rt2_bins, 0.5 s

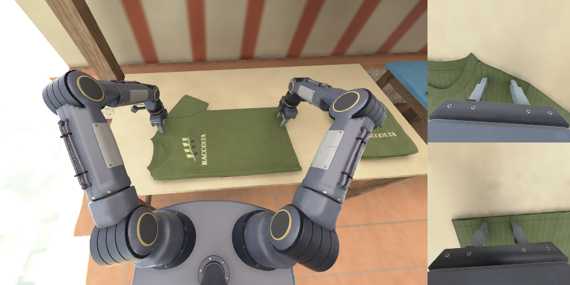R 612 -352 22, 1 0 -100, -100 -7 -1, 50. L 566 268 22, 0 0 -100, 100 7 0, 50. Base. Camera 42 0 731, 52 0 -86, 1 -100 0

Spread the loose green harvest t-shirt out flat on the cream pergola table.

0 128 127 124 128 128 128 138 129 128 124 128 128 128 138 128 128 128
